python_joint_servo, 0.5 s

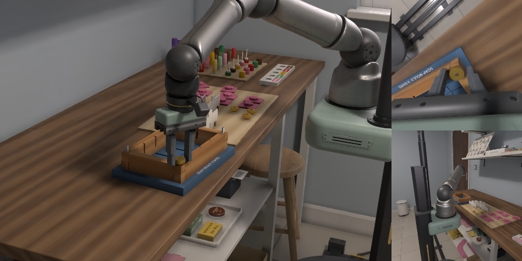R joints -42 63 47 64 -44 70 -63, 335 598 82, 0 0 -100, 51 86 0, 36. Torso joints 502. Base. Camera -176 1776 639, 35 -87 -36, -92 -39 4
arm.servo_j([-0.728, 1.096, 0.815, 1.110, -0.761, 1.221, -1.107])
arm.gripper.move(0.036)
torso.move(0.502)
base.move(0.000, 0.000, 0.000)

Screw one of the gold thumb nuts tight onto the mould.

arm.servo_j([-0.693, 1.133, 0.912, 1.111, -0.853, 1.257, -1.553])
arm.gripper.move(0.026)
